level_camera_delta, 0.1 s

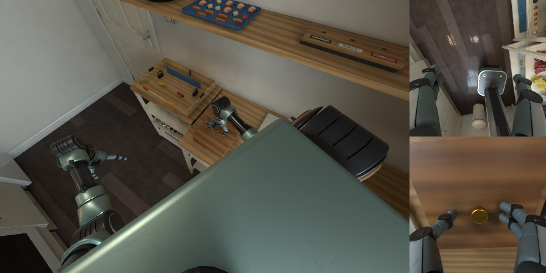R 82 738 444, 1 100 0, -82 1 57, 76, tips 0 -46 145, 12 47 146, -12 47 146. L -478 678 197, 0 100 0, 82 0 58, 126, tips 0 75 145, 12 -74 147, -12 -74 147. Base. Camera 1684, 0 88 48, 100 0 0

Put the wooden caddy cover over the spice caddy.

R502471495500500500518t500491500i500508500m500508500 L500500500 B500500500
